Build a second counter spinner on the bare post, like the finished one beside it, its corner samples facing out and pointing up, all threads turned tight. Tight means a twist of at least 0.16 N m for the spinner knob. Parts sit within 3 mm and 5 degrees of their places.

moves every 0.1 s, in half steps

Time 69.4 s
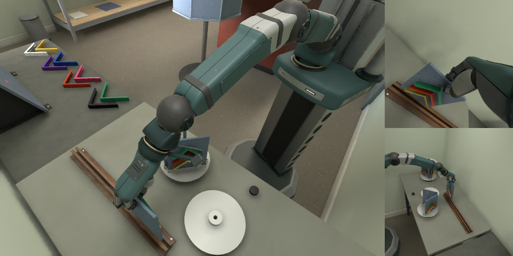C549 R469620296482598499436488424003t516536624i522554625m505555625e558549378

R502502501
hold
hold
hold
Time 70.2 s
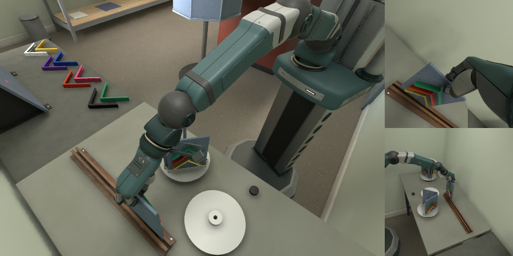C549 R470618298482598499436488424003t516536624i522554625m505555625e559547378

R512460527
R517446536501502498500
R522436544501502498500
R524428550501504498500
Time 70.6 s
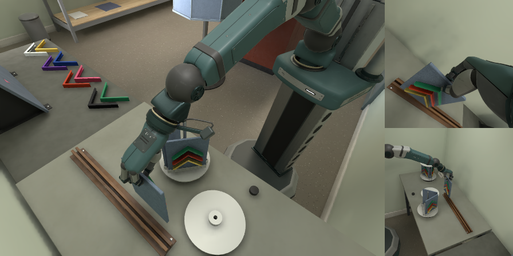C549 R474606306483598500434488426003t516536624i522554625m505555625e563533384

R527422555
R529420558503504499500
R532418562
R534420562503504497500t503518493
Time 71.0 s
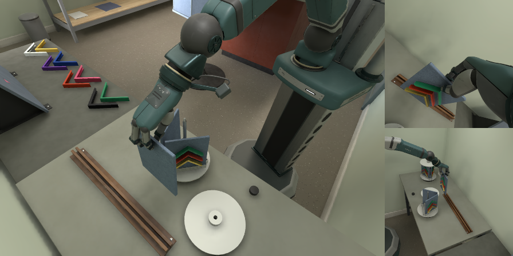C549 R481588319483599501432489427003t516536624i522554625m505555625e572517394

R538424564
R540428565501504498500
R544432565501504498500
R550436567503504499500
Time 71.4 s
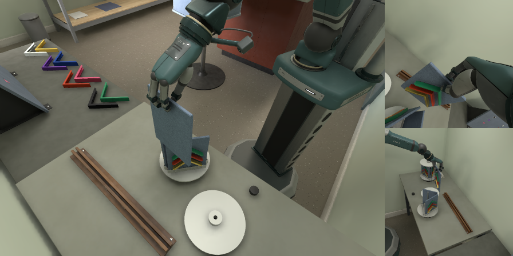C549 R490573333484599502430490429003t516536624i522554625m505554625e584505405

R555450569
R560464569503504499500
R560482567
R559502565
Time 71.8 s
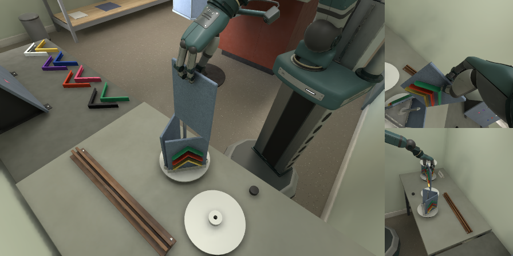C549 R503567348483599503429490431003t516536624i522554625m505554625e599497417

R554526562500504500500
R546548559500504500500
R538566553502504501500
R528578547502504501500
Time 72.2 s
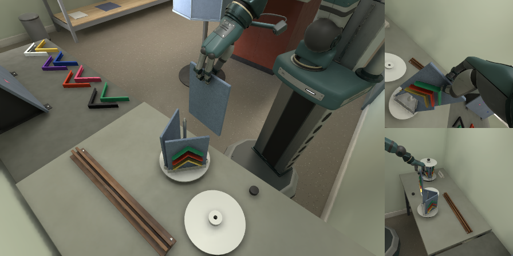C549 R513579360482598504427489433003t516536624i522554625m505554625e608494424

R518588540500506500500
R510594537500506500500
R503594529501504503500
R494590524501504503500
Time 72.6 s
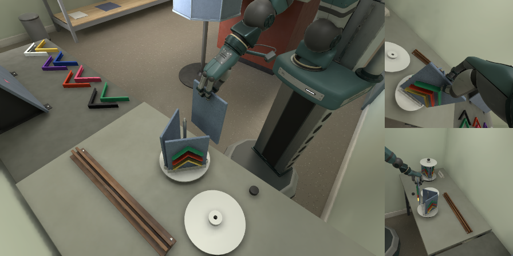C549 R515600368481598504424488436003t516536624i522554625m505554625e604495422

R489582515500504500500
R486572507
R484556502499502502500
R482542497
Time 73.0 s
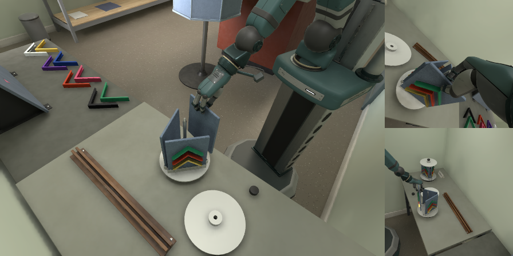C549 R511614369481598504423488437003t516536624i522554625m505554625e593499416

R485526494
R489516495
R493508497
R494504498
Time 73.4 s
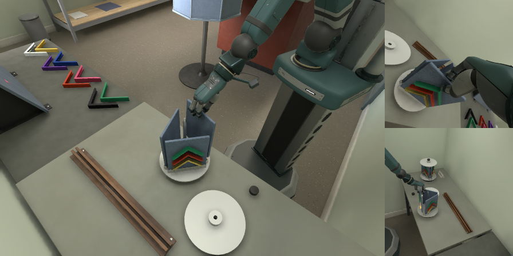C549 R509618368481598504423488437003t516536624i522554625m505554625e588501414

hold
hold
hold
R501498498
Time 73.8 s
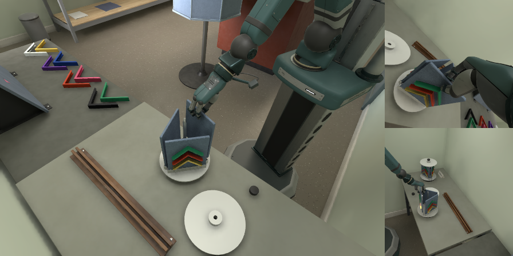C549 R509618367481598504423488437003t516536624i522554625m505554625e587501413

R500500496502498501500
R498504495502496501500
R498504495502496501500
R497504497
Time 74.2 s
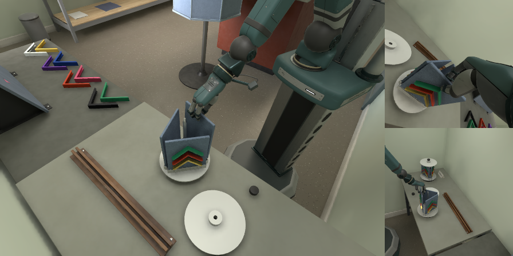C549 R508619366480598505425488435003t516536624i522554625m505554625e586501413

R497504497
R497504497499498502500
R499506497
R502508501
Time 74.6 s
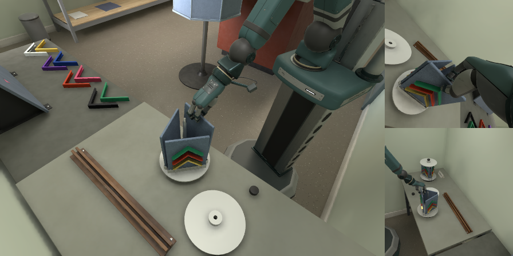C549 R508620366479598505425487435003t516536624i522554625m505554625e585502412

R502510501
R500510500500500500500
R500510500499500502500
R499508502498500504500
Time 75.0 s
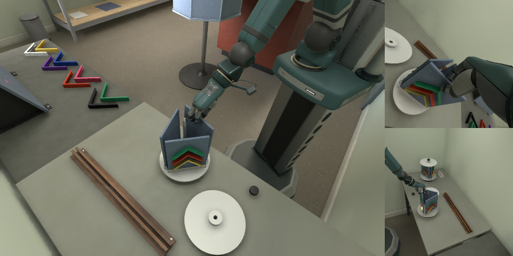C549 R508623366478598505425487435003t516536624i522554625m505554625e584503411

R499508502498500506500
R498508504498500506500
R498508504498500506500
R498508504498500506500
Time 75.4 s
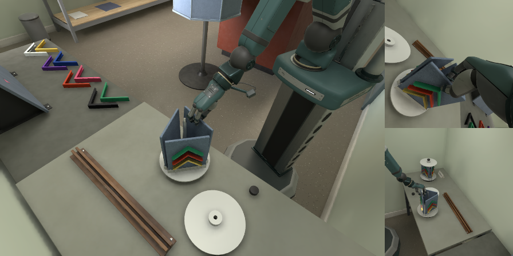C549 R507625366474597503426482435003t516537624i522554625m505555625e582504410

R498508504498500506500
R497508503498500506500
R497508503498500506500
R499506502498500506500
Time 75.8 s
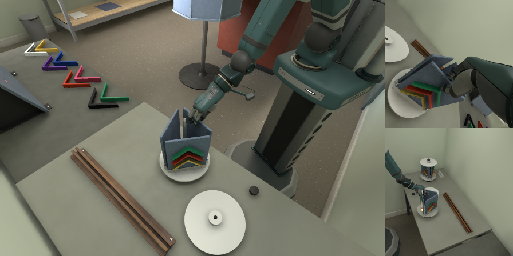C549 R507627367471596501427478435003t516537624i522554625m505555626e580505409

hold
hold
R499502502t501514495i498490496m500494497
Rt500505499i499496499m500498499
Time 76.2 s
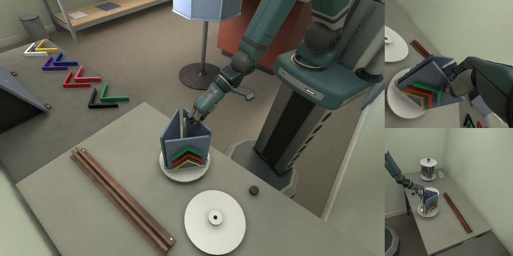C549 R507627367470595501427478436003t516537624i521554625m505555626e580506409

R500500500t500499500i500501500m500501500
Rt500497500i501503500m500503500
Rt500495500i501505500m500505500
Rt500494500i500507499m500508499
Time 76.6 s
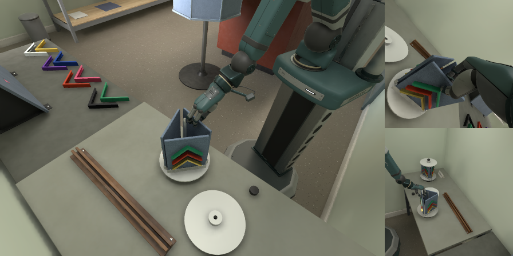C549 R507627367470595501427477436010t516534624i522558625m505559626e580506409

Rt500493501i500506500m500505500
Rt500493501i499503500
Rt500494501
Rt500495501m499500500
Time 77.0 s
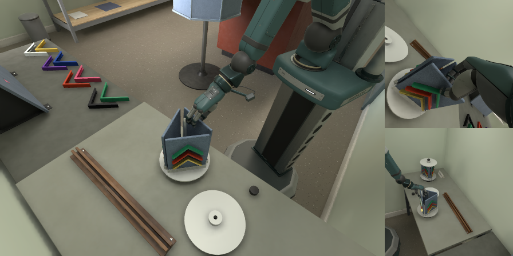C549 R507626367470595501427477436019t515529624i521563625m505563626e580506409

hold
Rt500496501
hold
R500500500t500503500i500498500m500498499
R500486500t500504499i500498499
R499468502t501512497i500494498m500496498
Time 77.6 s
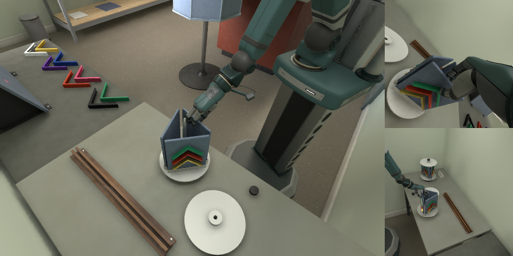C549 R507625367470595501427477436017t515529624i521561625m504562625e581505410

R503460503498502499500t501517495i499490497m501494498
R506462507496504498500t500499500i500502500m500501500
R509482515491510496500t500501500i500499500m500499500
R513504525484518491500t499493503i500505502m500502502
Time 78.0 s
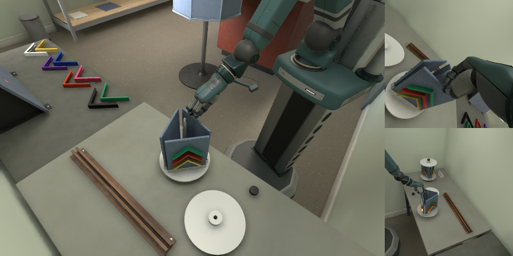C549 R508618369471596499424476439007t516536622i521558624m504560624e586501413

R516516529481524490500t500503500i500497500m500498500
R517520531479526489500t500497502i500503502m500501501
R518524529479526489500i500502501
R517526527476526490500
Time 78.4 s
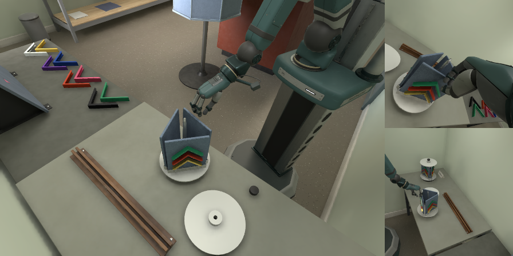C549 R512623374478597488412475459010t515535624i521559626m504560625e585502415

R516530524476526490500
R515536522479524489500
R512540518479524489500
R512544514477524488500
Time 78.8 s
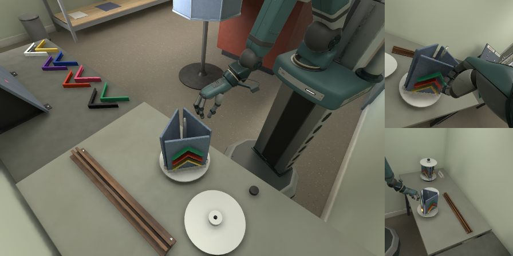C549 R516630378483595475404478481012t515533625i521560626m504560625e579505413

R511550509477524488500
R512554507475524487500
R510560502475524487500
R509564495474522489500
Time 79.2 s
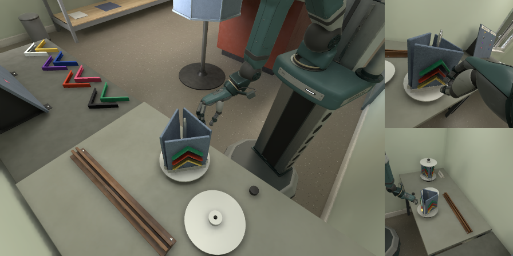C549 R518640379486591462401485500012t515533625i521560626m504560625e568513409

R507570490474520489500
R506574487474520489500
R506570485475518492500
R503562484479514493500
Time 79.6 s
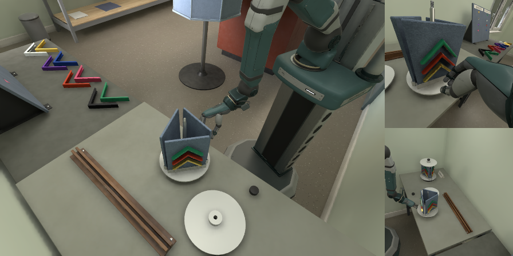C549 R520657376486582445402496519012t515533625i521560626m504560625e555529402

R493548482487508494500
R486534481493504497500
R488524488
R494518498
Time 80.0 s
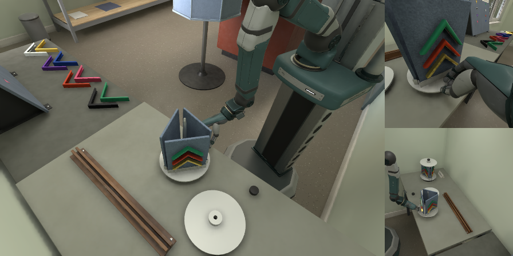C549 R518666372486579440403501523012t515533625i521560626m504560625e551538398

hold
R499504502m500502501
R492504509502502501500
R484504517500504500500
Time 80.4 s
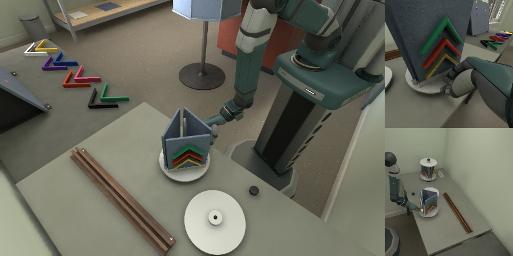C549 R517666372485579440403500524011t515533625i521560626m505558624e550539398

R480504522501506498500m499504502
R479504519501506498500m499505503
R486502512m499506503
R496500505m499507504
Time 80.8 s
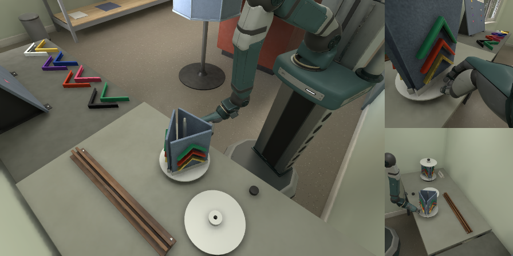C549 R513666376483579441404500528011t515533625i521560626m504557624e549539401

R500492504m499508504
R502486505
R503484508500502500500m500506502
R507484509m501499499
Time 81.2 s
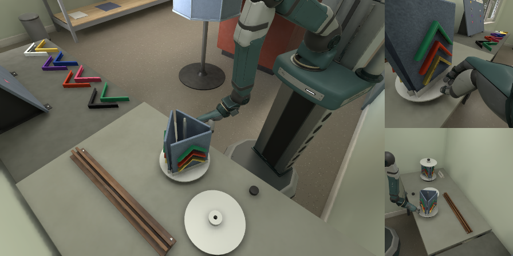C549 R513664377483579441404500529015t515533625i521560626m503565628e550537402

R506488507m501496498
hold
hold
R511494515500502500500t500496500i500504500m500503500
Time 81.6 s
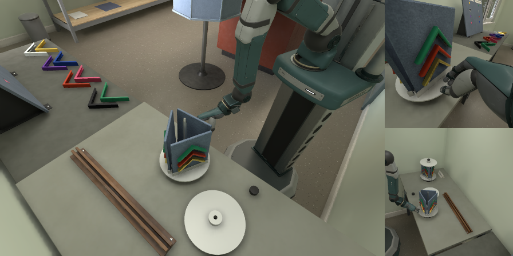C549 R514663378482579441404500529013t515533625i521560626m504561626e550535403

R523488527502502501500t500484500i500516500m500515500
R531486520507496503500t500477500i500523500m500522500
R534486506513486506500
R538488492518478508500
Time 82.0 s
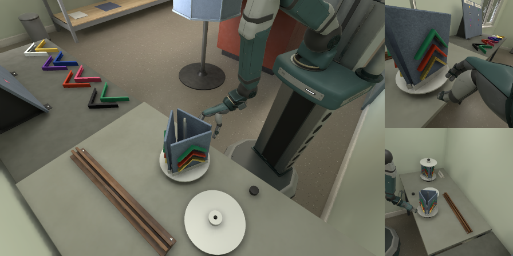C549 R520660382482581445403496525051t515514625i521580626m504580626e552532404

R538488483522474509500
R535490480523472508500
R532490477522472509500
R531490474520470509500
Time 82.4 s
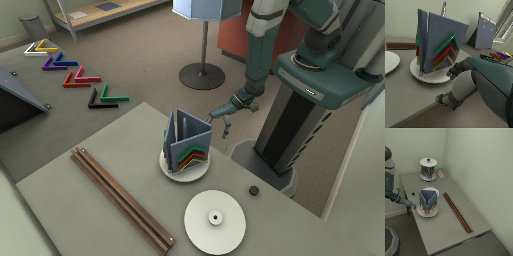C549 R528658379487589456401487503059t515510625i521584626m504583626e556528401

R527492472520470509500
R523492471519470511500
R522492468519470511500
R519492465519470511500
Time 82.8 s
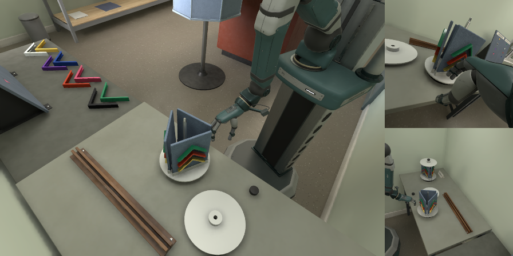C549 R533656373488594468404480478059t515510625i521584626m504583626e561525397

R516492463518470510500
R514494462517470512500
R511494459517470512500
R506494455517470512500
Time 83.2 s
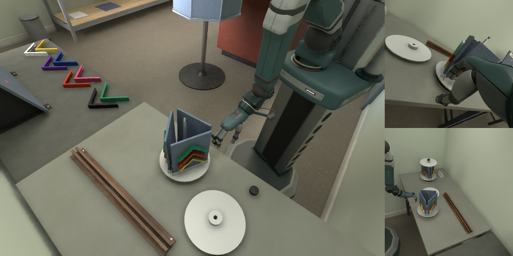C549 R536655365486597478414477454059t515510625i521584626m504583626e566523393

R503496453516470513500
R501498452516470513500
R499496447516470513500
R499496445516470513500
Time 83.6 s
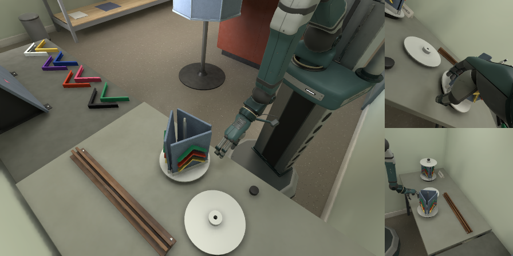C549 R536654355480597487430476433059t515510625i521584626m504583626e570522389

R498498445516470513500
R494498443516472513500
R493498440515472515500
R492500438517470516500
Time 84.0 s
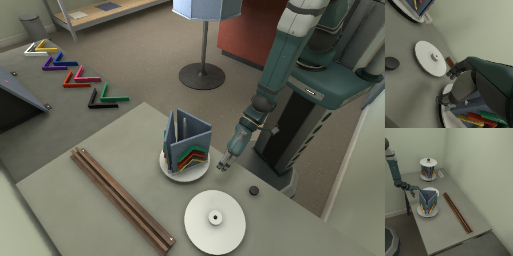C549 R534654343471595494449479417059t515510625i521584626m504583626e573522385

R491502435517470516500
R489502434514472517500
R488500432514472517500
R487502429514472517500
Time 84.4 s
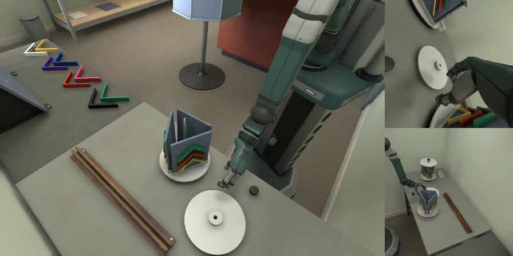C549 R531654329459591498472485405059t515510625i521584626m504583626e575525380

R486504426514472519500
R484504426514472519500
R482504425514472519500
R483510428514474519500
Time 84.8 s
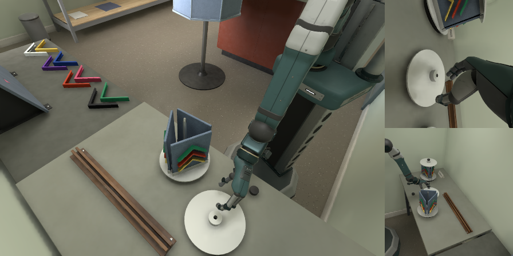C549 R527655313447585498494494400059t515510625i521584626m504583626e576531374

R483516432511478515500
R489526454506486511500
R496530479502492505500
R501520494
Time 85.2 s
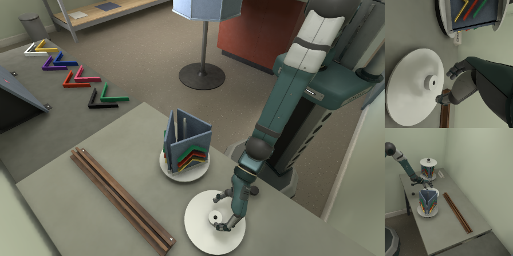C549 R524660302440580496506500400059t515510625i521584626m504583626e575539369

R503506499500500500500
hold
hold
R500512500t500505500i500495500m500495500
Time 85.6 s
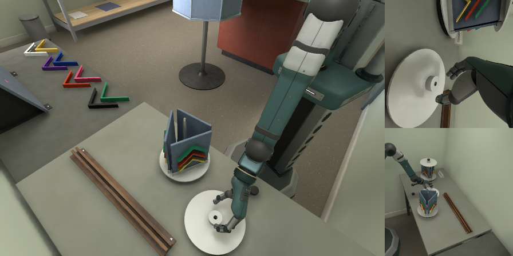C549 R524661302440580496507500400059t515510625i521584626m504583626e575539368

R500522500
R500530500t500505500m500494500
R500532500t500504500i500495500m500494500
R500528500t500504500i500495500m500494500
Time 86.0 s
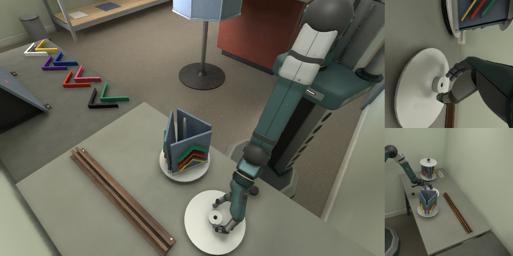C549 R524667302440580496506500400048t515515625i521578626m504577626e574544366

R500520500t500504500i500494500m500494500
R502514501t500504500i500494500m500494500
R500508500t500505500i500497500m500494500
Rt500503499m500499499
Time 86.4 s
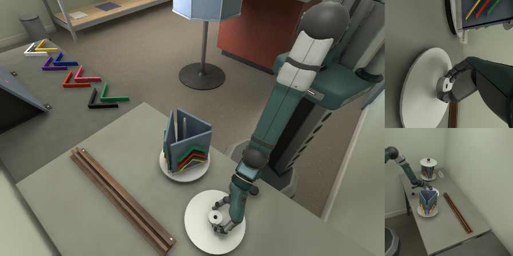C549 R524670302440580496507500400039t515517625i521572626m504571626e573547365

Rt501511498i500495499m500498499
Rt501518496i500490498m500495498
Rt502520496i500488497m500494498
Ri500487497m500492498
hold
R500500500t502519496
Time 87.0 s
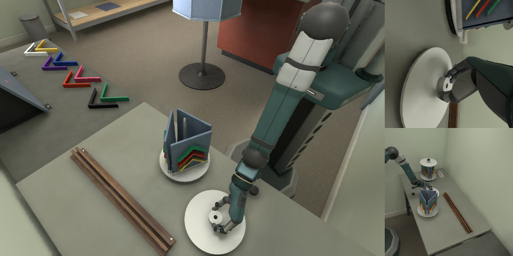C549 R524670302440580496506500400037t515519624i521571625m504570625e573547365

R500490500
R501478503t501517497i499490498m501495499
R499460502t500515497i499491498m501496499
R500448500t500516496i499489497
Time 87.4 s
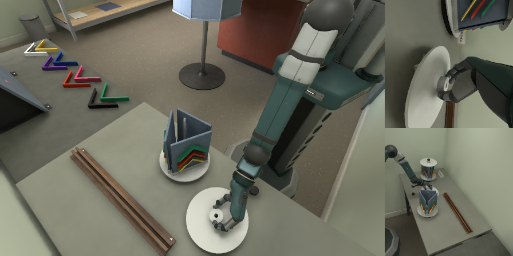C549 R524664302440580496506500400035t516520624i521572626m504568625e574543367

R500450500t501518496i499487497
R500464500t501518496i499486496m500497499
R500480500
hold
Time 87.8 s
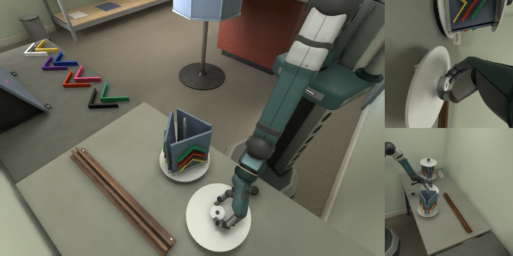C549 R524658302440580496507500400035t516521624i522572625m504568625e576537369

hold
hold
R500512500t501516497i499488498
R500524500t501514498i499489498m501498500
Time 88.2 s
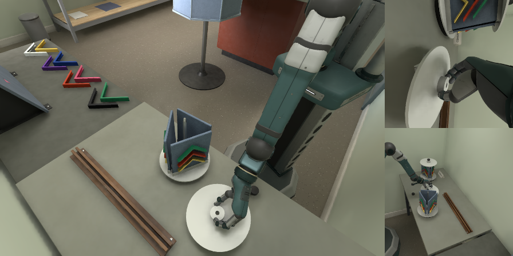C549 R524660302440580496507500400035t516521624i522573626m504568625e576538369

R500532500t501513498
R500532500t500512498i499490498
R499528502t500511498m500498499
R500518500i499489498
